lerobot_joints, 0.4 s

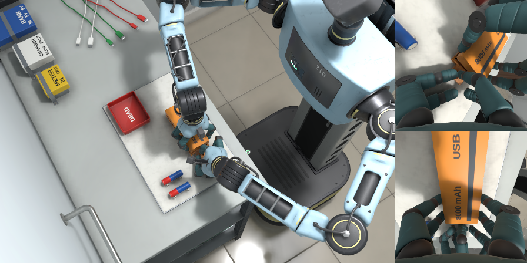R joints 96 34 -105 108 91 -76 -105, 424 -79 46, 0 4 -100, -100 1 0, 56, tips 19 -36 130, 19 37 131, -19 37 131, -19 -36 131. L joints 73 39 -93 106 -86 43 -70, 423 -30 26, 0 -66 -75, -63 -58 52, 0, tips 1 0 132, 19 -13 106, -19 -12 106, -19 12 105. Torso joints 646. Base. Camera 683 388 1340, -20 -34 -92, -85 52 -1
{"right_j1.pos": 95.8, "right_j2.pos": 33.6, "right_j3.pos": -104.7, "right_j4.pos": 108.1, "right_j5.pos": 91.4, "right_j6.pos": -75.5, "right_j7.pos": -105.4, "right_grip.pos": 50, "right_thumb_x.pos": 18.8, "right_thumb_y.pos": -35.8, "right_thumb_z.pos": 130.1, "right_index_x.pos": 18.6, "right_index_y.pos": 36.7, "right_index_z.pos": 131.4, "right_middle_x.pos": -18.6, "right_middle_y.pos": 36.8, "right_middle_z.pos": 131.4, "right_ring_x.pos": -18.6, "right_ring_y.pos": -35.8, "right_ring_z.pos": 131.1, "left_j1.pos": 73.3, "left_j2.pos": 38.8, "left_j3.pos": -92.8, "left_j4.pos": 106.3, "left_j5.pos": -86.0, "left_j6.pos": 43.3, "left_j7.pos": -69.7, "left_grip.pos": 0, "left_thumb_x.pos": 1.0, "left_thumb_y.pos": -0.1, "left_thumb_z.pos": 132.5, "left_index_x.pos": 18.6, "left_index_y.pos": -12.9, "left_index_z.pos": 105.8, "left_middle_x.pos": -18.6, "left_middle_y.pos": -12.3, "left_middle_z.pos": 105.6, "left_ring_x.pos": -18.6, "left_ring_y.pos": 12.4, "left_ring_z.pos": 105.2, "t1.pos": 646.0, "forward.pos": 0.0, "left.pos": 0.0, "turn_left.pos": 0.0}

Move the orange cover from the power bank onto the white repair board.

{"right_j1.pos": 96.8, "right_j2.pos": 31.1, "right_j3.pos": -103.5, "right_j4.pos": 102.0, "right_j5.pos": 94.6, "right_j6.pos": -78.7, "right_j7.pos": -109.5, "right_grip.pos": 37, "right_thumb_x.pos": 18.7, "right_thumb_y.pos": 6.1, "right_thumb_z.pos": 112.3, "right_index_x.pos": 18.6, "right_index_y.pos": -23.3, "right_index_z.pos": 95.4, "right_middle_x.pos": -18.6, "right_middle_y.pos": -23.2, "right_middle_z.pos": 95.4, "right_ring_x.pos": -18.6, "right_ring_y.pos": 23.2, "right_ring_z.pos": 96.1, "left_j1.pos": 72.9, "left_j2.pos": 38.1, "left_j3.pos": -93.5, "left_j4.pos": 105.5, "left_j5.pos": -86.7, "left_j6.pos": 43.2, "left_j7.pos": -69.7, "left_grip.pos": 0, "left_thumb_x.pos": 2.0, "left_thumb_y.pos": -7.1, "left_thumb_z.pos": 129.5, "left_index_x.pos": 18.6, "left_index_y.pos": -13.1, "left_index_z.pos": 105.8, "left_middle_x.pos": -18.6, "left_middle_y.pos": -12.4, "left_middle_z.pos": 105.5, "left_ring_x.pos": -18.6, "left_ring_y.pos": 12.6, "left_ring_z.pos": 105.5, "t1.pos": 645.6, "forward.pos": 0.0, "left.pos": 0.0, "turn_left.pos": 0.0}
